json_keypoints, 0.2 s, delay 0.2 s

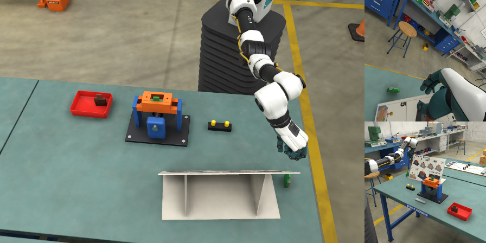R 486 -690 1100, 1 -7 -100, 100 10 0, 24, tips 14 27 124, 23 66 126, 6 66 125, -10 40 66, -21 39 60. Base. Camera 518 -1317 1946, -35 50 -79, 81 58 0
{"arm": {"points": [484.8, -682.0, 1219.9, 463.9, -692.0, 1100.1, 507.8, -687.7, 1100.2], "thumb": [14.4, 27.1, 124.4], "index": [23.4, 66.4, 125.7], "middle": [5.9, 65.9, 125.2], "ring": [-9.8, 40.4, 66.0], "little": [-21.0, 38.7, 60.0]}, "base": [0.0, 0.0, 0.000]}

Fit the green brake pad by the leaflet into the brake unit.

{"arm": {"points": [495.9, -681.8, 1215.5, 473.9, -691.8, 1095.9, 517.8, -687.5, 1095.6], "middle": [5.8, 65.8, 125.1], "ring": [-9.9, 40.5, 65.9], "little": [-20.8, 38.6, 60.1]}, "base": [47.8, -0.1, 0.001]}
